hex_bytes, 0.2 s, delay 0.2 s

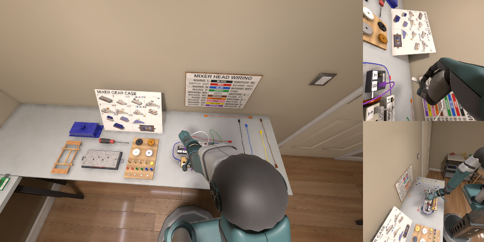R 38 715 338, 25 85 46, -61 -23 76, 0, tips 18 40 108, 19 51 108, 6 45 62. Base. Head 82 58. Camera 930, 0 85 53, 100 0 0

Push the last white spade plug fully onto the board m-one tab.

78A8E58758FC9B3A3AFEA800800800800800800800800800800800800800800
